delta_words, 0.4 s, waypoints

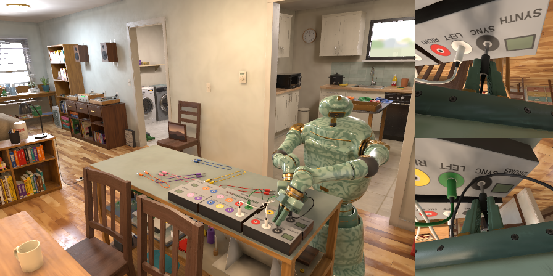R 350 662 1108, -10 81 -58, 98 -3 -20, 13. L 265 657 1005, -52 84 -18, 32 -1 -95, 12. Base. Camera 758, -1 28 96, 100 3 0

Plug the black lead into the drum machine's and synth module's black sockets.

R left 1 down 5 tipaway 0 close 13 L down 6 tipaway 0 close 12 B500500500
